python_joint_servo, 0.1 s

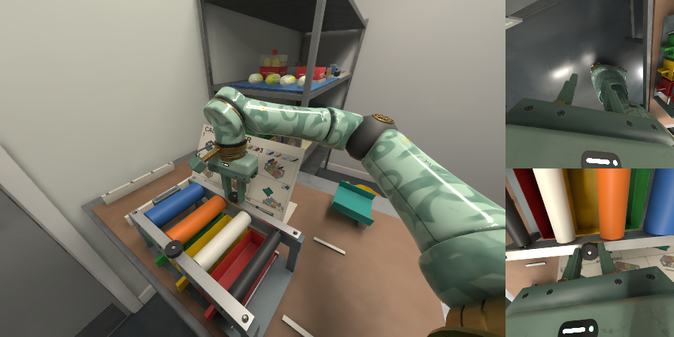R joints 110 37 -84 102 -124 123 81, 501 -154 173, 0 0 -100, 84 55 0, 30. L joints 135 67 -94 114 -120 138 -5, 420 326 260, -1 0 -100, -4 -100 0, 44. Torso joints 235. Base. Head -28 33. Camera 190 -42 469, 74 -39 -55, -47 -88 0
right.servo_j([1.926, 0.637, -1.468, 1.786, -2.161, 2.140, 1.419])
right.gripper.move(0.030)
left.servo_j([2.348, 1.166, -1.645, 1.985, -2.089, 2.404, -0.082])
left.gripper.move(0.044)
torso.move(0.235)
base.move(0.000, 0.000, 0.000)
head.move(-0.488, 0.578)

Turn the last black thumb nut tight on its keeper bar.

right.servo_j([1.879, 0.633, -1.409, 1.784, -2.228, 2.201, 1.865])
right.gripper.move(0.027)
head.move(-0.487, 0.578)
